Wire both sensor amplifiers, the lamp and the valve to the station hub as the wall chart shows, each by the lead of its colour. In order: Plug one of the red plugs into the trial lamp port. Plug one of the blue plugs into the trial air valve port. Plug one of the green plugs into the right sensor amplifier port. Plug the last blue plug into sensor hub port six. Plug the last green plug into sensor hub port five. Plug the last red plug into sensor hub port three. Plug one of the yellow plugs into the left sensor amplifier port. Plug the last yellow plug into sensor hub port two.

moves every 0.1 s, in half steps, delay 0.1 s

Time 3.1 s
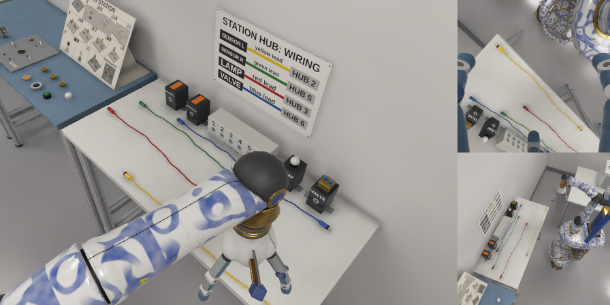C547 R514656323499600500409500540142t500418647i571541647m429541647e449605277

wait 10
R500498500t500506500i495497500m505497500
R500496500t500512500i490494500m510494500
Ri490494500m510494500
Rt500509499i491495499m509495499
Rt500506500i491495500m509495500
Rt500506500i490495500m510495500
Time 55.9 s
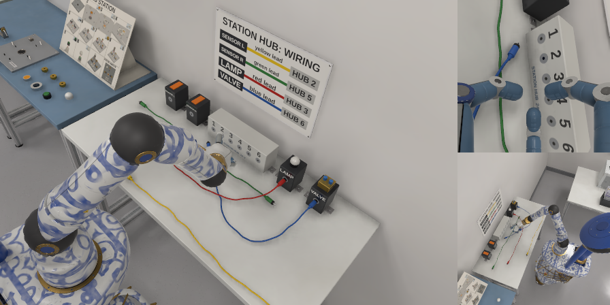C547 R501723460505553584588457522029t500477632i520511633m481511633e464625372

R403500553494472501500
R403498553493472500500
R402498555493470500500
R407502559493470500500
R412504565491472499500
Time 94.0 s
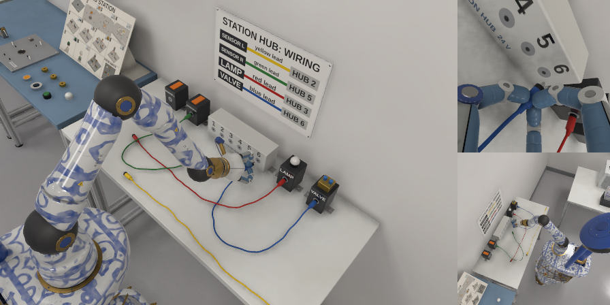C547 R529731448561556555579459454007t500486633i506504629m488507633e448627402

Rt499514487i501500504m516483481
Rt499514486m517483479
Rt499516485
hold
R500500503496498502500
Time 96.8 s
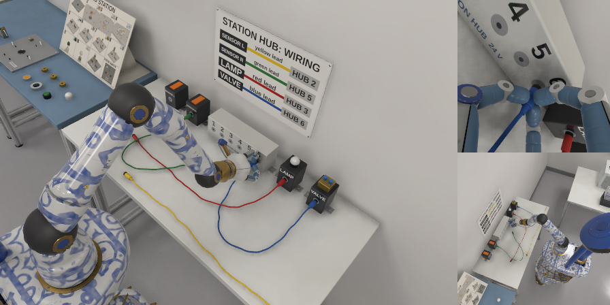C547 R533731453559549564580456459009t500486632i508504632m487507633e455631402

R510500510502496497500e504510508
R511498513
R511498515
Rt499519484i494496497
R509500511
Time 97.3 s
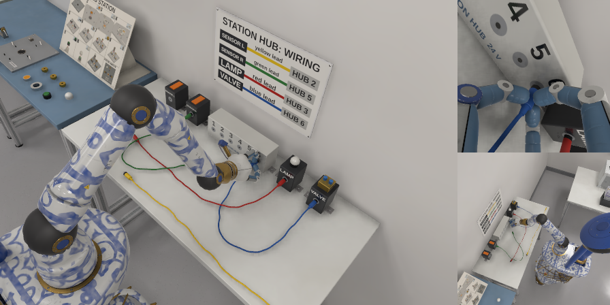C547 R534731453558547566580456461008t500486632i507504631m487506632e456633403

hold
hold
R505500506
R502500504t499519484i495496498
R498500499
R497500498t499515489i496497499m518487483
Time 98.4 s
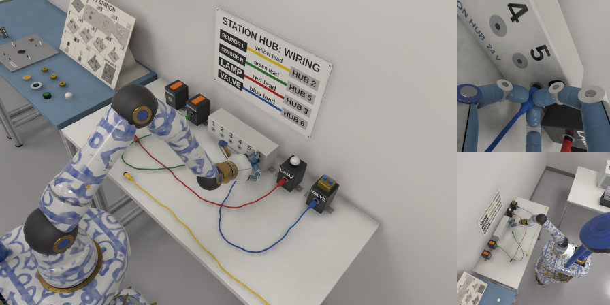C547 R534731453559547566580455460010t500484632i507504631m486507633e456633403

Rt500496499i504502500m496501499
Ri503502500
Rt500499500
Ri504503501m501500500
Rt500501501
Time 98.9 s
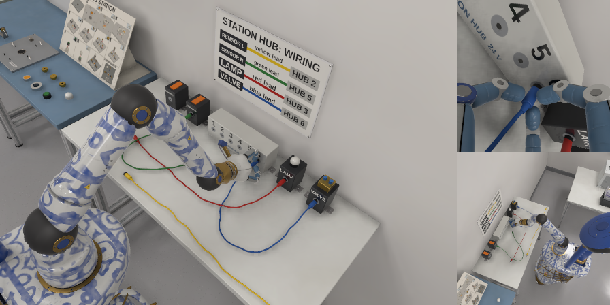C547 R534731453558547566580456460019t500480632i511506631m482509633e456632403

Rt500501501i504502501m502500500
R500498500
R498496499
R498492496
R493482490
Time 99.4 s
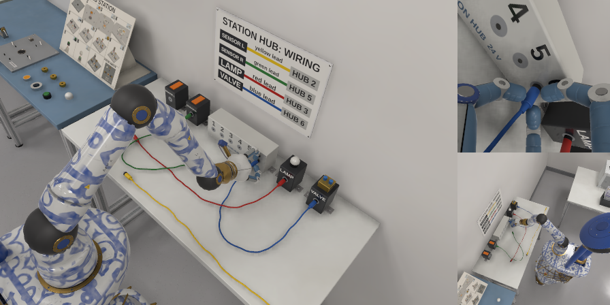C547 R534731453559547566580456460020t500482633i516509632m484509633e455632403

R486472485t500497500i502502500m498502500
R478466479503502500500t500495500i504503500m496503500
R472464477505504496500t500496500
R467474481507508493500
R464486489513512489500
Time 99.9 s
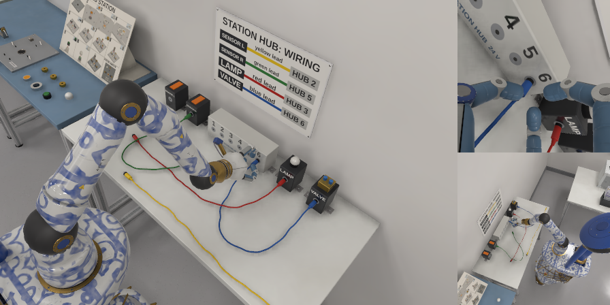C547 R529724449560545566579456458027t500478633i519511632m481511632e451626398

R463502500516516484500
R465514507518520481500
R466520510517524480500
R465520512515526479500e482548573
R461516514512528484500
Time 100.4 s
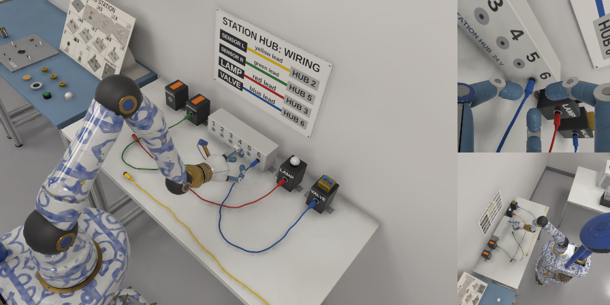C547 R521724448575528561565453441029t500477633i520512633m480512633e447630407

R458512517508530489500
R456506517502532497500
R456504517498534503500
R460502518493532513500
R467502516493526520500
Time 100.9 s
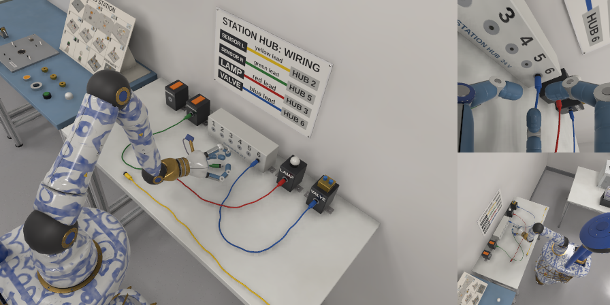C547 R510726451590520540544451425030t500477633i520512633m480512633e437635419

R473502513493520527500
R479502509492518531500
R483502510491514533500
R486502510493512534500
R487502508493512534500
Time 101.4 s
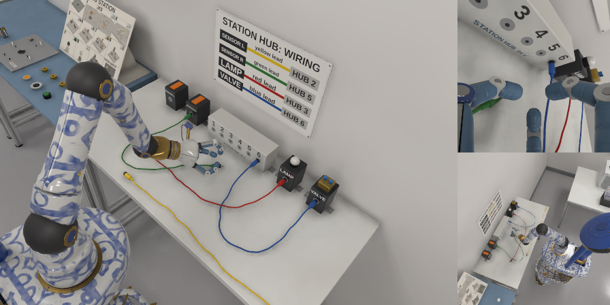C547 R504727453588542521540455420030t500477633i520512633m480512633e430627413

R487502508494512535500
R487502508494512535500
R488504506494512535500
R491508506496512534500
R494512505498510530500
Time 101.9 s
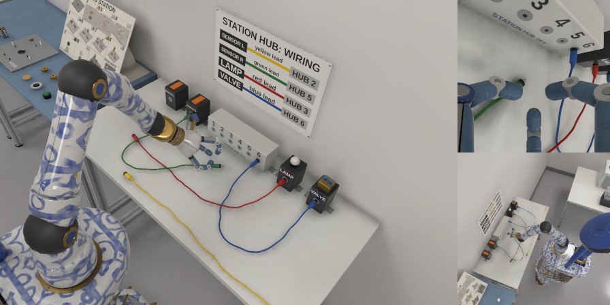C547 R500729455572568509544464418030t500477633i520512633m480512633e430622407

R499516504500508524500
R502518504500506517500
R504518501
R504514498
R504508498
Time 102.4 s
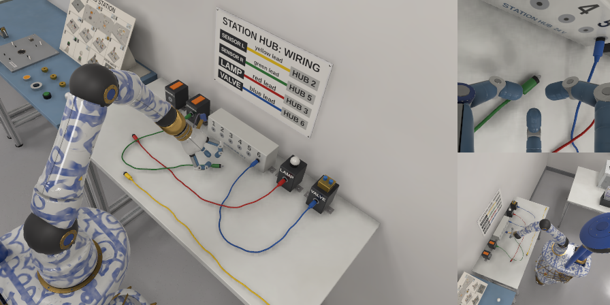C547 R499734456559581504545471415030t500477633i520512633m480512633e436623406

hold
hold
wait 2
R502500501
R504502501499502502500
R507506500
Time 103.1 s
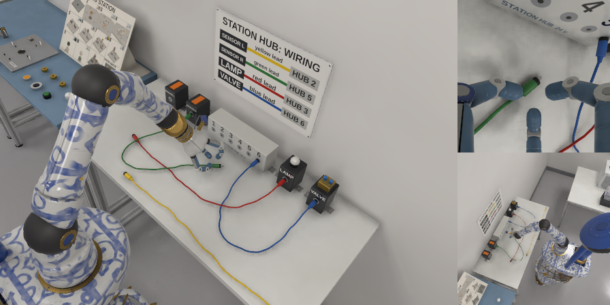C547 R499735456559581503545471415030t500477633i520512633m480512633e436624407

R508506499
R508506499
R508506499
R508508499500502500500
R506510499
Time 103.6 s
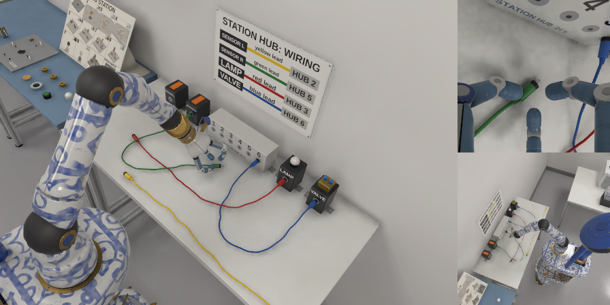C547 R502737456558581503544471415030t500477633i520512633m480512633e438625407

R504510501
R504510501
R503508500
R500508500
R500506500
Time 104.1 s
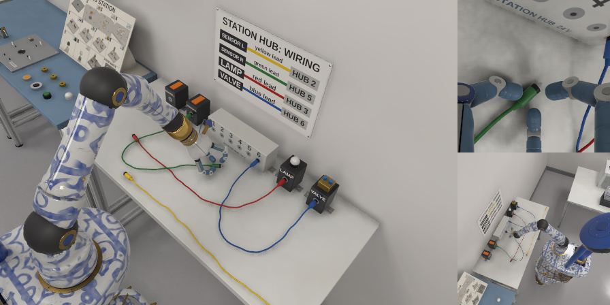C547 R503739456558581502543471415030t500477633i520512633m480512633e439627409

R500506500
R501506498
R500506500
R500506500
R500506500
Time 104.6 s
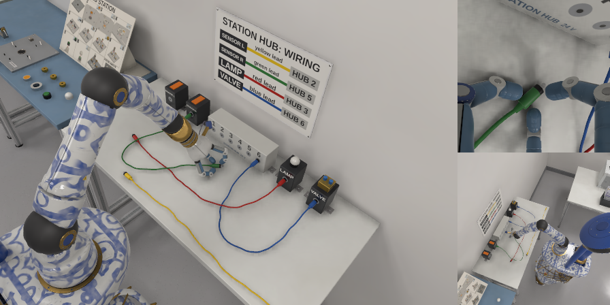C547 R503741456558581502543471415029t500478633i520512633m480512633e439628410

R500500500
hold
Rm499499500
Rt500499500
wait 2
R500500500t500499501
hold
Rm500500501
hold
R500500500
hold
Rt500502500i498498500m503498499
R500502500t500505500i496497500m505497500
R500506500
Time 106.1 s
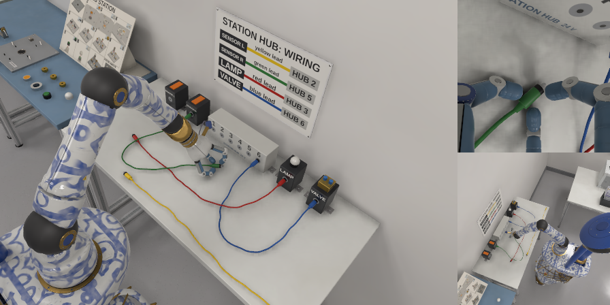C547 R503741456558581502543471415028t500478633i519511633m481511633e439628410

R500506500t500504500i496498500m505498500
R502508501t500504500i496498500m505497500
Ri496498500
Rt500504500i496497500m504497500
R502506497t500499500i496497500m499499500
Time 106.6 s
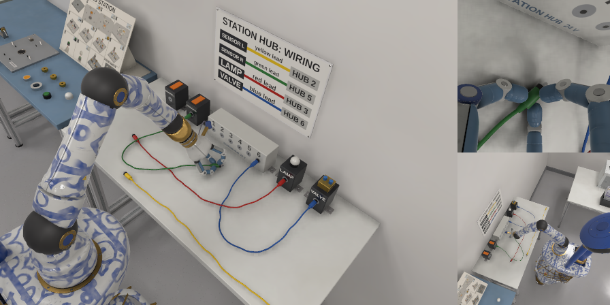C547 R502742457558581503543472415014t500484633i513508633m488508633e439628411

Rt500502498i496498497m504496496
Rt500503498i495497497m505496496
Ri496498497
R501498498
R501490498t500504498i497498499m505495496
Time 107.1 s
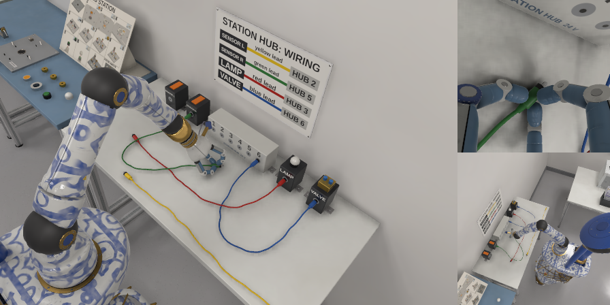C547 R502742456558581502543471415012t500484632i511506631m489508633e439628411

R503482500m506495495
R500478500t500505497i498499499m506494495
R500474500t500506496i498499499m507493494
R500470500i497499499
R500478500t500507496i497498499m508492493
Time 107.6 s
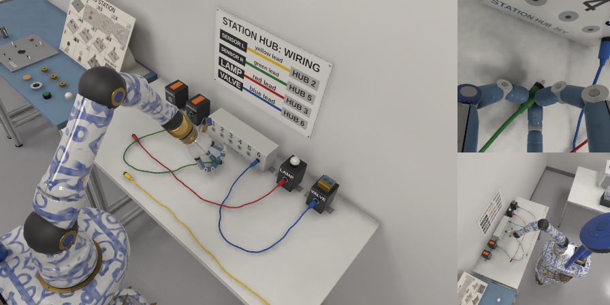C547 R503736456558581502543471415010t500485632i509505630m490508633e439626408

hold
Rt500508495i496498498m509490491
hold
R500498500498500499500t500509493i496498498m510489489
R500494500498498496500
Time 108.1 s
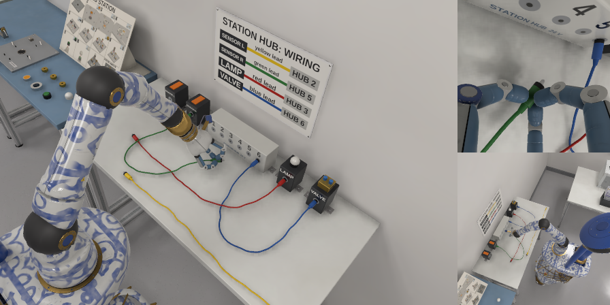C547 R503735456558581502543471415009t500485632i508504629m490508633e438624406

R500490500499498492500t500510493i496498499m511488488
R504482498498494489500t500511492i495498499m512487487
R506476499496488485500
R512472497491484481500t500512491i495497498m513486485
R515470496488480479500
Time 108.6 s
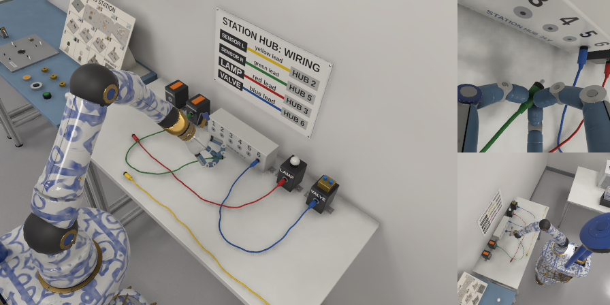C547 R504730456566575504546464419008t500485632i508504629m490508633e435623406

R518472496488476479500t500513490i494497498m514485484
R517478493488472479500
R520484492487472481500
R519488494488472482500
R520494492489470485500i495498499m514484483
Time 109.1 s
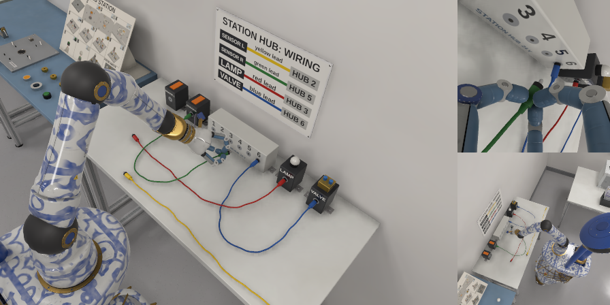C547 R509724455576563513555447435008t500485632i507504629m490508633e432621405

R521500491489470485500
R523502492487470483500
R522504493486470485500t500514489i496498500
R522508493487470488500
R523512492488472489500
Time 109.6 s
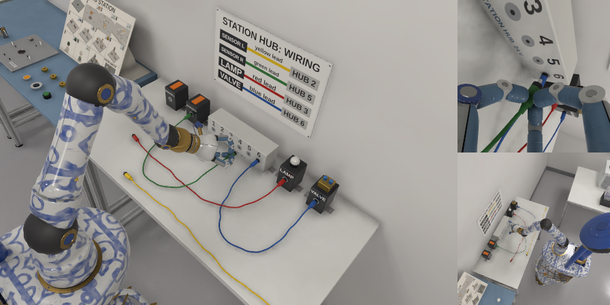C547 R515724453579555527561433458008t500485632i507504630m490508633e435621404

R523516499490476490500t500515487i496498499m515483481
R522520503492480494500t500515488i497499500m514483482
R520522510495488497500
R516522512497494498500t500515487m515482480
R512516511i498499501m514482482
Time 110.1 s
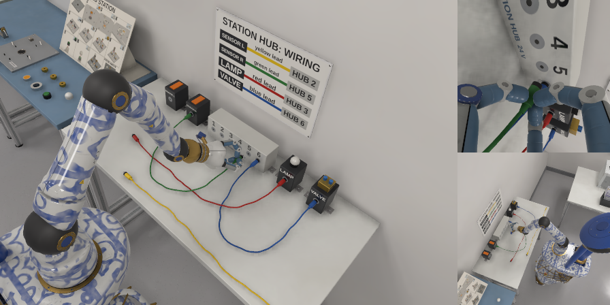C547 R521729454577553537563426474008t500485633i507504630m490508633e442625404

R507512507
R503506502i499500501m514482481
hold
hold
hold
R500500503503500500500
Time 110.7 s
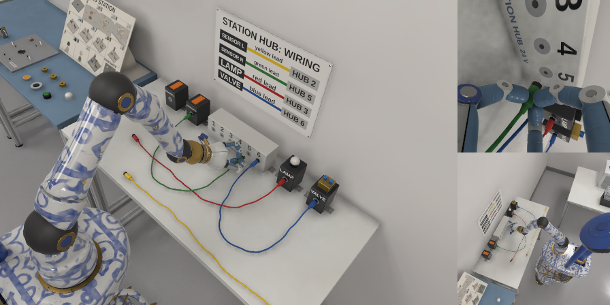C547 R522731456577553537563426475008t500485632i507504630m490508633e444627406

R504500505504502498500
R505498506505504496500
R507498507503504495500
R507500507503504495500
R509500509503502495500
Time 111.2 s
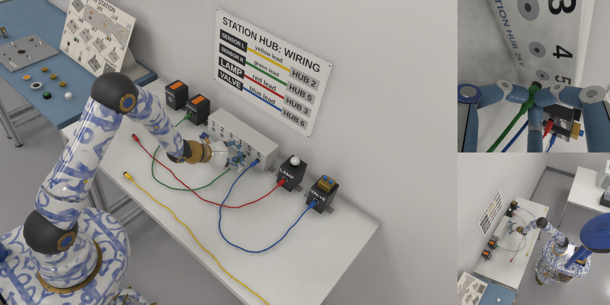C547 R523731457579549537560425471009t500485632i508505631m490508633e445629407

R509500509504502498500
R509498509
R507498507502500497500
R507500507503500495500t499516486i499498501m515481480
R507500507506500495500t499517485i496496498m517481477
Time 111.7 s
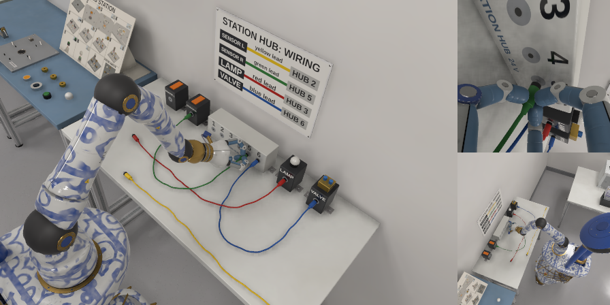C547 R525731459581546537558425468009t500485632i508505631m490508633e446630409

R507500507t499518484i494495497m519480475
Rt499518485i492494495
R505498506501500498500
Ri493494495
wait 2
R507500505502496497500
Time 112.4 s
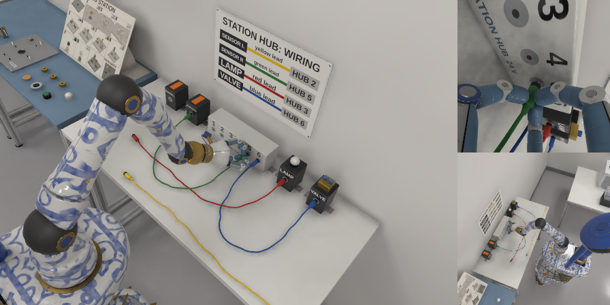C547 R525731459582544538556424466009t500485632i508505632m490508632e447632410

R508502506502494494500
R510502510501494496500
R512502511501494496500
R512502514i494495496m518480475
R511502513
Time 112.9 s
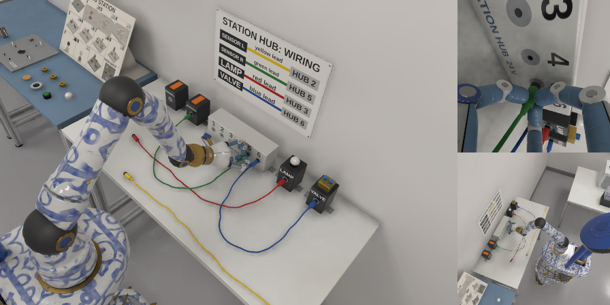C547 R526731460581541541555423468009t500485632i508505632m490508632e448633410

hold
Ri495495497m518479475
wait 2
R504500505
R500500503t499518484i495495498
R498500499
R495500497t499514490i497497499m517485481
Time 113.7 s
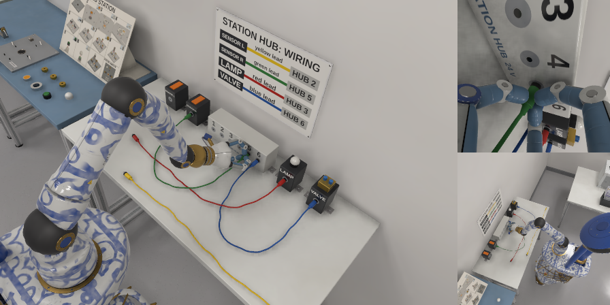C547 R527731460581541542555423468009t500485632i508505631m490508632e449633410

Rt500505496i499499499m506494495
Rt500499500i500500499m499500500
Rt500498500i501501500
R497500498t500497500i502501500m498501500
Ri503502500m497501499
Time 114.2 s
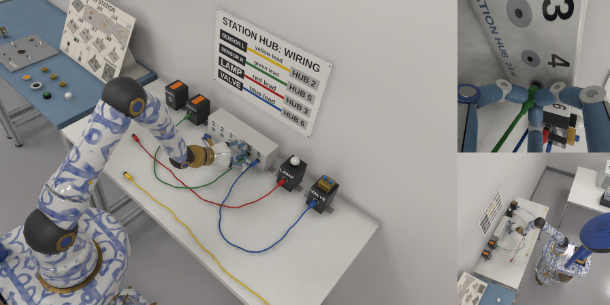C547 R526731460581540542555423468010t500484632i508505631m489509633e449633410

Rt500497499i503502500m496501499
Rt500499500
Ri504502500
Ri504502501
Rt500501501m499500501
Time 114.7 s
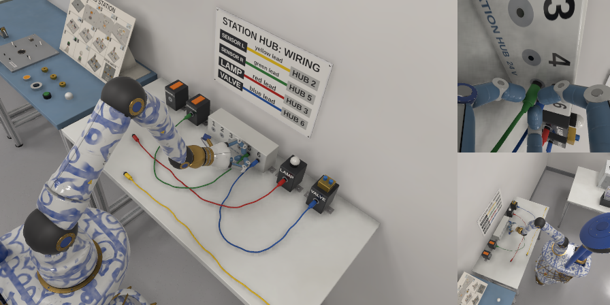C547 R526732460581541542555423468018t500481632i512507631m485510632e449633410

hold
hold
R498496499i501500501m499499500
R494492498
R485482494
R477474491t500497500i503502500m498501500
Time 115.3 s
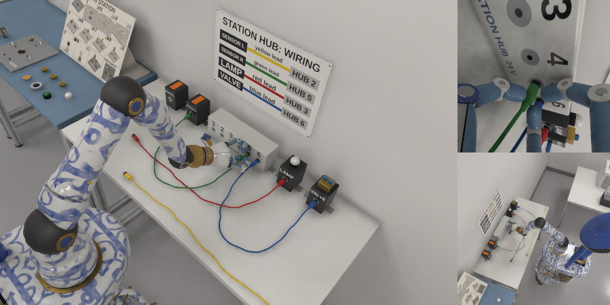C547 R525731460581541542555423468020t500482633i515509633m484509633e448632409

R466464486500496503500t500495500i504503500m496502500
R457458484500492503500t500496500
R448458487502486504500
R443464494501478506500m499501500
R438470500503470507500
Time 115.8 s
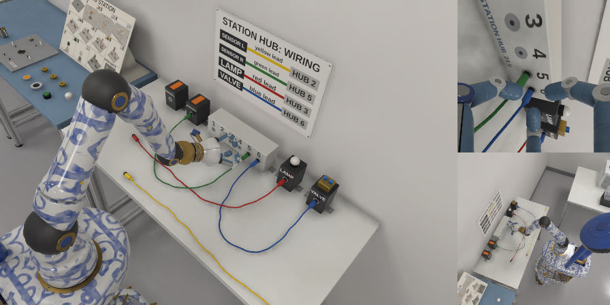C547 R516722456578542547558424471028t500478633i519511633m481511633e442623402

R437476506504466508500
R434480510503462510500
R435480512503462510500
R435480512503462510500
R435482512502460511500
